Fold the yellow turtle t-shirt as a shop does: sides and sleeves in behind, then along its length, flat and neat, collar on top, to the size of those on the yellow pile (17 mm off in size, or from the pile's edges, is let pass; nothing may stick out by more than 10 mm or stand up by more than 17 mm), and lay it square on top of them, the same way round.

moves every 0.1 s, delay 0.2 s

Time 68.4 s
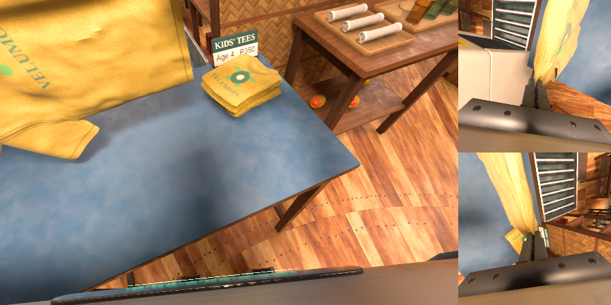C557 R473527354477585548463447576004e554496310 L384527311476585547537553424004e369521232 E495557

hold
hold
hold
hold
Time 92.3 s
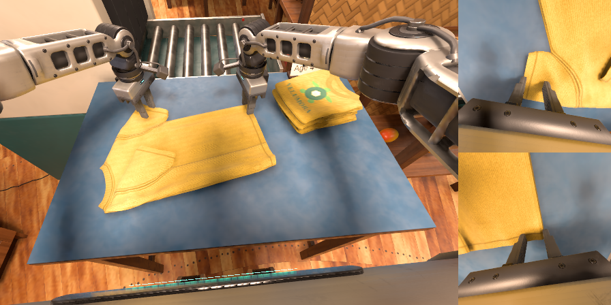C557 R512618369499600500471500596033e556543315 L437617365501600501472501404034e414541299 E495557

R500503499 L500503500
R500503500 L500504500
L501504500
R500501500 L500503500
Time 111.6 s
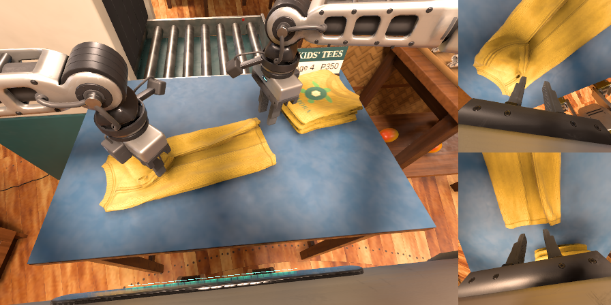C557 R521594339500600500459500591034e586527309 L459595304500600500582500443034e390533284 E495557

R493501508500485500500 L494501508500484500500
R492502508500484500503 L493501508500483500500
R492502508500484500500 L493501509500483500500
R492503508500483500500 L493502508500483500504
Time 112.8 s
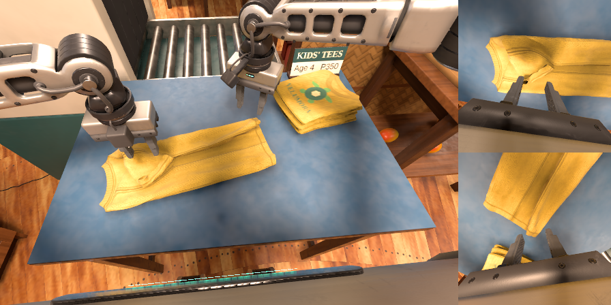C557 R511598349500600500408500539044e574530314 L451598315500600500599500516044e387535281 E495557

R499505504500482500500 L495504505500482500500e500499500
R499506504500483500500e496501501 L495505505500482500503
R500507504500484500500e496500501 L496506504500483500500
R500506504500484500500 L496507503500484500500
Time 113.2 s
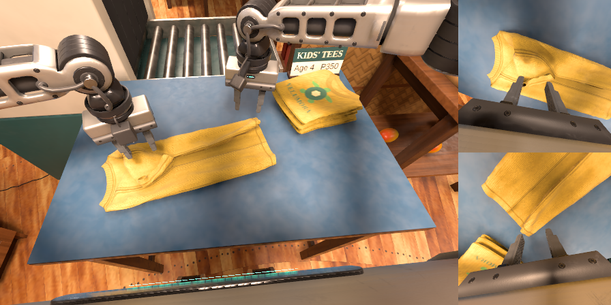C557 R511600351500600500401500514044e571531314 L449599317500600500590500543044e387535280 E495557

R499507503500485500500 L497508503500484500500
R499508502500486500500 L497508503500485500500
R500508502500487500500 L497508502501487500500
R501507502500488500500 L497508502501488500500
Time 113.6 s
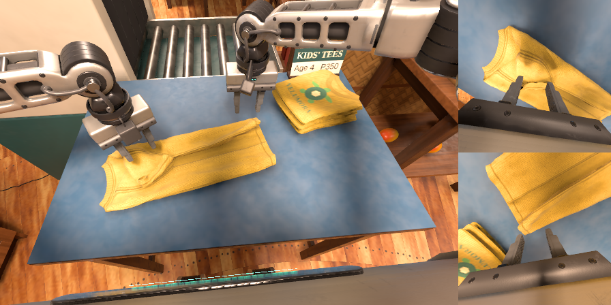C557 R510603353500600500400500491044e570532315 L447603318500600500577500564047e387536280 E495557

R500506502500489500500 L498507501500489500500
R500506502500491500500 L499506501500491500500
R500504501500495500500 L500504501500495500500
hold
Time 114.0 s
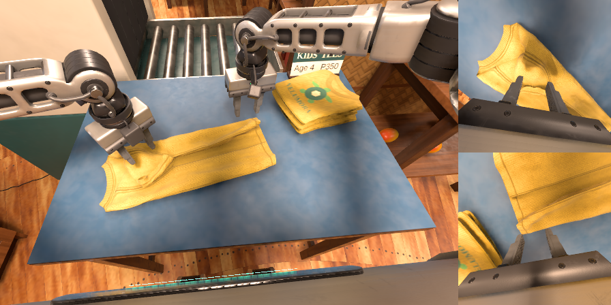C557 R510606353500600500404500473044e569534315 L446606319500600500565500576047e387538279 E495557

hold
hold
R500506500501500500500 L500506499
R501513500 L499513499
R501517499 L499517500499500500500
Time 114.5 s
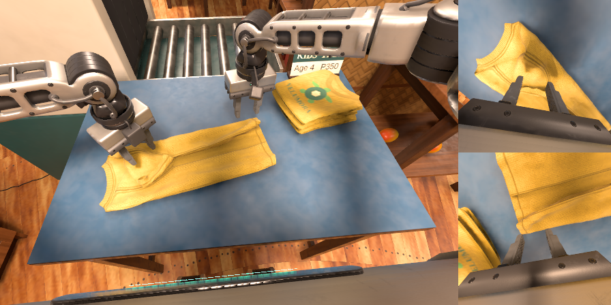C557 R510607354500600500404500471044e568534315 L446607319500600501563500578047e387539279 E495557

R500517500 L500517500
R500516499 L502514499
R501513498 L503510498
R501508496 L505505496
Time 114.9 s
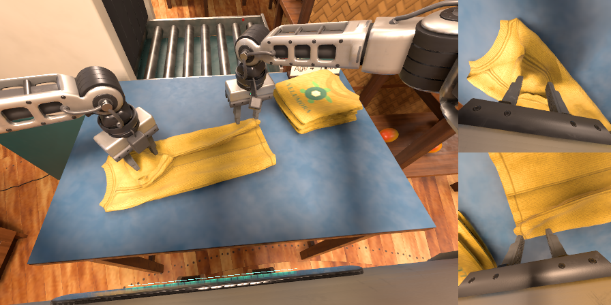C557 R510614353500600500404500470044e568537314 L446614319500600500563500578047e388542279 E495557

R501505494 L507503494
R502502492 L509501492
R503501491 L510500491
R503500492 L511500491
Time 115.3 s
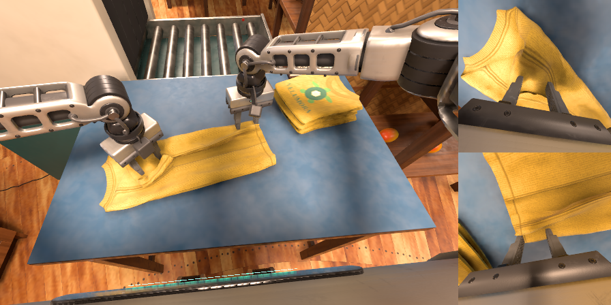C557 R511617351500600500404500471044e568539314 L448616317500600500563500578047e389543280 E495557

R503500492 L511500491
R503500491 L511500491500500500497
R503500491 L511500491500500500509
R502500491 L511500492
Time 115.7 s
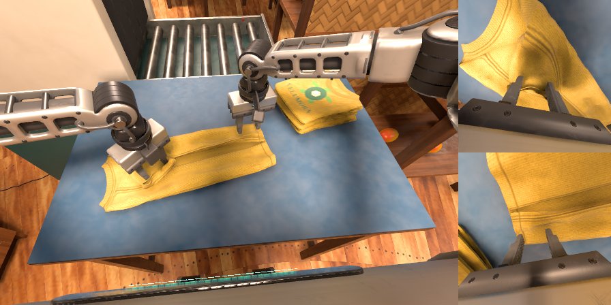C557 R512617347500600500404500471044e572539313 L454616313500600500563500578044e391545281 E495557

R502499492 L511499492
R502498493 L510498492
R502497494 L509496492
R502492495 L508492494
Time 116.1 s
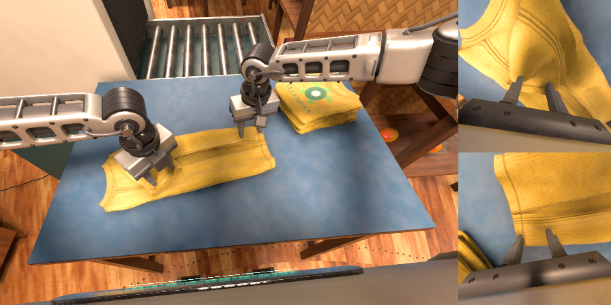C557 R513617344500600501404500470044e574539313 L458616310500600500563500578046e392546283 E495557

R501485497 L507487495e503493505
R500478498 L504481497e500489504
R500473499 L501477498
R500471500 L499474501
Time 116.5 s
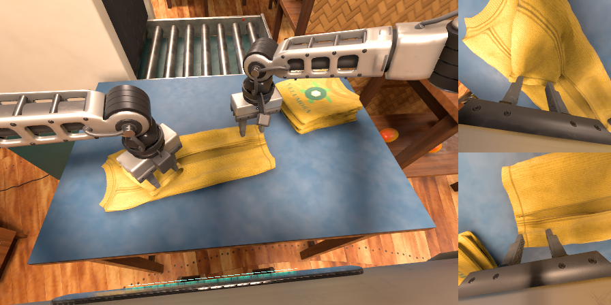C557 R514613342500600500404500470044e576537313 L461612307500600500563500578046e393545284 E495557

R500474500 L498475502
R500484500 L498485502
L499495500
L500500500
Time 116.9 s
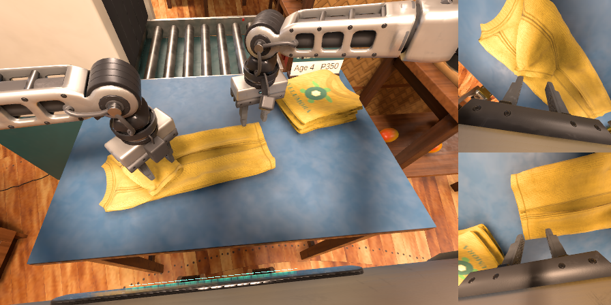C557 R514601342500600501404500470044e578531312 L460601307500600500563500578046e392540285 E495557

hold
L499500501
R500502500 L496501503500503500500
R500503501 L491502505500506500497
R500504501 L488503507500507500500
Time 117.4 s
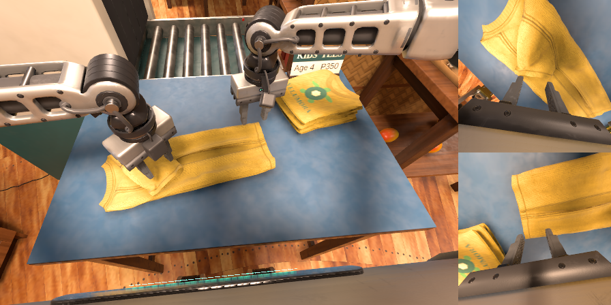C557 R514601342500600500404500471044e578530312 L460601307500600500563500577046e392539285 E495557

R500504501 L486503508500509500500
R500505501 L484504508500510500500
R499506501 L483504509500511500500
R499506500 L482504510500512500500
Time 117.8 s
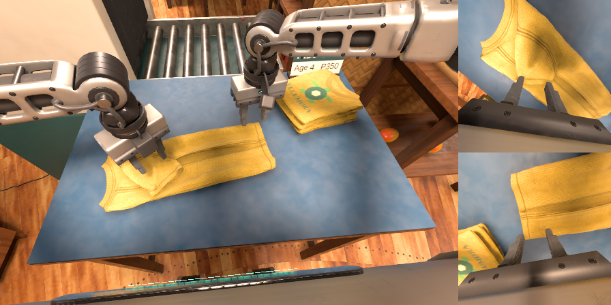C557 R514603343500600500404500471044e577531313 L454602311500600500573500568043e389538281 E495557

R500506500 L481504510500512500497
R500506501 L481504510500512500500
R499506501 L481505510500512500495
R499506501 L482505510500512500500
